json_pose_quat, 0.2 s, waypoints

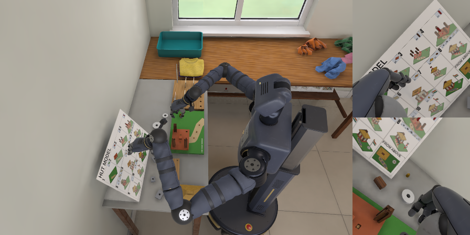R 525 -107 132, 0 -1 -100, 96 28 0, 18, tips 15 24 124, 15 70 126, 7 43 74, -10 40 65, -21 39 59. L 574 243 243, 0 0 -100, -100 0 0, 96, tips 15 12 123, 21 -106 124, 4 -106 125, -13 -107 122, -28 -104 102. Base. Camera 201 717 1187, 24 -59 -77, -94 -33 -4
{"right": {"position": [0.525, -0.107, 0.132], "rotation": [0.002, 0.599, 0.801, -0.003], "gripper": 0.018, "thumb": [0.015, 0.024, 0.124], "index": [0.015, 0.070, 0.126], "middle": [0.007, 0.043, 0.074], "ring": [-0.010, 0.040, 0.065], "little": [-0.021, 0.039, 0.059]}, "left": {"position": [0.574, 0.243, 0.243], "rotation": [0.001, 0.707, -0.707, 0.000], "gripper": 0.096, "thumb": [0.015, 0.012, 0.123], "index": [0.021, -0.106, 0.124], "middle": [0.004, -0.106, 0.125], "ring": [-0.013, -0.107, 0.122], "little": [-0.028, -0.104, 0.102]}, "base": [0.000, 0.000, 0.000]}

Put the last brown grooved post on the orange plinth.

{"right": {"position": [0.517, -0.160, 0.138], "rotation": [0.000, 0.598, 0.801, -0.004], "middle": [0.007, 0.044, 0.073], "ring": [-0.010, 0.040, 0.066], "little": [-0.021, 0.039, 0.060]}, "left": {"position": [0.574, 0.242, 0.243], "rotation": [0.000, 0.707, -0.707, 0.000]}}
